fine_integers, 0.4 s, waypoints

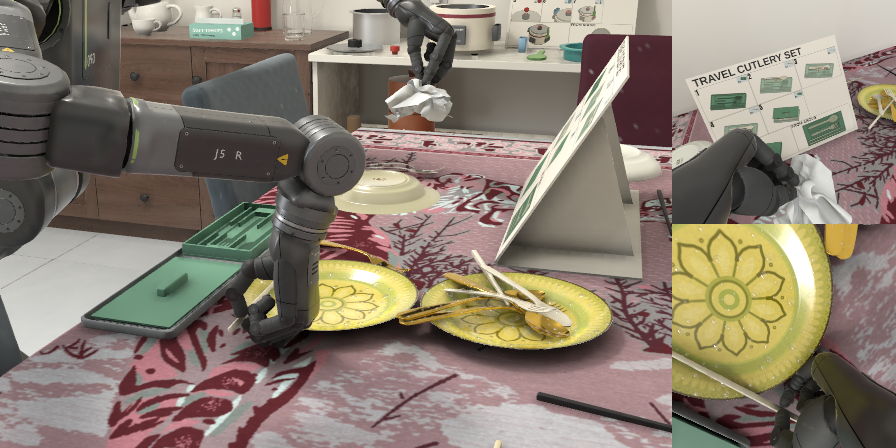R 339 -401 774, -81 13 -57, 53 -26 -81, 0, tips 18 35 106, 19 53 108, 6 44 68, -10 42 60, -22 41 54. L 579 153 954, -13 -40 -91, -95 31 0, 0, tips 15 -41 125, 24 -50 126, 3 -46 125, -10 -43 56, -22 -42 51. Base. Camera 479 -1302 1197, -3 95 -32, 100 3 -1
33854,-40080,77403,-18910,-13465,8636,0,1765,3527,10642,1922,5264,10805,648,4377,6759,-976,4150,6041,-2160,4056,5447,57893,15277,95398,16290,-22352,3625,0,1487,-4077,12503,2437,-5010,12568,305,-4623,12524,-1040,-4259,5613,-2192,-4203,5092,0,0,0

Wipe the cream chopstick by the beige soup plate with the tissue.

35168,-40421,78150,-18896,-13475,8649,147,1836,3231,10651,1913,5573,10836,646,4386,6699,-989,4138,5973,-2128,4060,5452,57900,15286,95390,16289,-22350,3628,0,1724,-6029,11750,2118,-4121,12222,481,-3919,12100,-1011,-4216,5616,-2140,-4170,5036,0,-9,1
